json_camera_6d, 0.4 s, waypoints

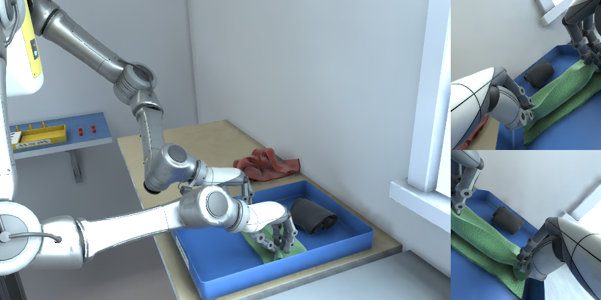R 119 207 874, 37 79 49, 81 -53 25, 0, tips 16 36 134, 24 50 134, 8 53 136, -11 51 131. L 50 153 1017, 39 82 42, -88 46 -7, 0, tips 16 -37 134, 26 -49 134, 9 -53 136, -11 -52 132. Base. Camera 571, -6 -93 -37
{"right": {"position": [0.119, 0.207, 0.874], "rotation": [-0.454, -0.302, 0.838, 0.812, -0.528, 0.250], "gripper": 0.000, "thumb": [0.016, 0.036, 0.134], "index": [0.024, 0.050, 0.134], "middle": [0.008, 0.053, 0.136], "ring": [-0.011, 0.051, 0.131]}, "left": {"position": [0.050, 0.153, 1.017], "rotation": [0.254, 0.342, -0.905, -0.883, 0.463, -0.073], "gripper": 0.000, "thumb": [0.016, -0.037, 0.134], "index": [0.026, -0.049, 0.134], "middle": [0.009, -0.053, 0.136], "ring": [-0.011, -0.052, 0.132]}, "base": [0.000, 0.000, 0.000]}

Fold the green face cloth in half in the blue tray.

{"right": {"position": [0.116, 0.222, 0.878], "rotation": [-0.446, -0.302, 0.842, 0.805, -0.547, 0.230], "gripper": 0.000, "thumb": [0.019, 0.063, 0.124], "index": [0.020, 0.036, 0.127], "middle": [0.006, 0.042, 0.130], "ring": [-0.011, 0.051, 0.131]}, "left": {"position": [0.047, 0.170, 1.022], "rotation": [0.255, 0.340, -0.905, -0.874, 0.482, -0.065], "gripper": 0.000, "thumb": [0.019, -0.063, 0.124], "index": [0.020, -0.037, 0.128], "middle": [0.006, -0.042, 0.131], "ring": [-0.011, -0.052, 0.132]}, "base": [0.000, 0.000, 0.000]}
